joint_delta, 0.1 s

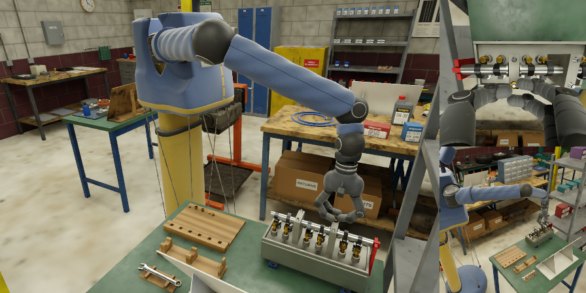R joints 99 29 -126 72 -61 16 -53, 934 -302 176, 1 -1 -100, -99 -15 -1, 0, tips 0 -12 159, 15 15 161, -15 1 155. Torso joints 890. Camera 1125 -1098 763, -59 69 -41, 77 64 -2

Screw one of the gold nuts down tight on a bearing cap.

R476507550486461476738500t500515489i500483490m500497498
